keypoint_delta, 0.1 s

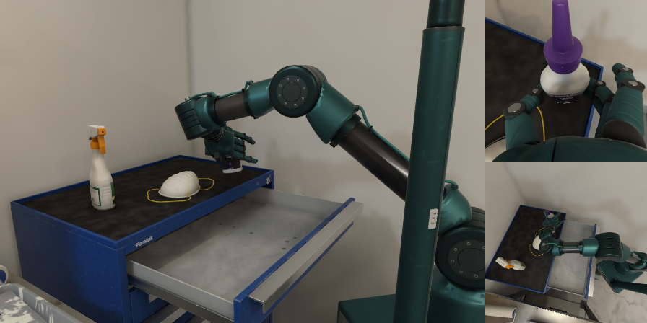R -46 279 1204, 26 58 77, 97 -16 -20, 58, tips 0 -40 144, 35 79 145, 12 36 147, -12 36 147, -35 84 143. Camera 474, 0 25 97, 100 1 0

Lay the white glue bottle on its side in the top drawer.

R515489487507511487478501510t500532491i500500500m500474494r500474494l500505497
